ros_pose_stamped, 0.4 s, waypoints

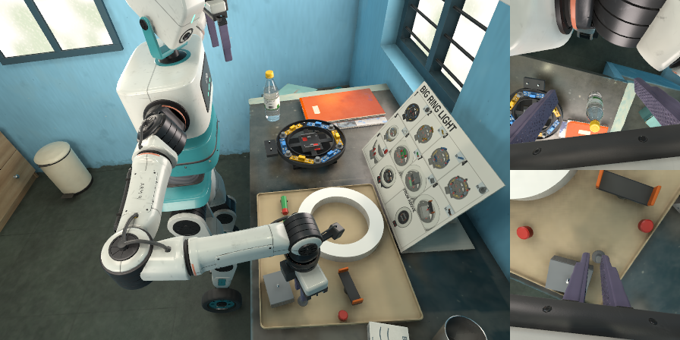R 343 -523 51, 1 1 -100, 30 -95 -1, 19. L 184 222 342, 0 0 -100, -35 93 0, 128. Base. Camera 294 -822 789, -4 70 -71, 99 -6 -11
right_pose: {position: {x: 0.3426, y: -0.5227, z: 0.0512}, orientation: {x: -0.988, y: -0.154, z: -0.003, w: 0.005}}
right_gripper: {position: 0.0187}
left_pose: {position: {x: 0.1837, y: 0.2225, z: 0.3420}, orientation: {x: -0.180, y: 0.984, z: 0.000, w: 0.000}}
left_gripper: {position: 0.1280}
base: {forward: 0.0000, left: 0.0000, turn_left: 0.000}

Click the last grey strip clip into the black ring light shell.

right_pose: {position: {x: 0.3410, y: -0.5302, z: 0.0507}, orientation: {x: -0.988, y: -0.152, z: -0.001, w: 0.002}}
left_pose: {position: {x: 0.1839, y: 0.2227, z: 0.3419}, orientation: {x: -0.180, y: 0.984, z: 0.000, w: 0.001}}
base: {forward: 0.0000, left: 0.0002, turn_left: 0.000}
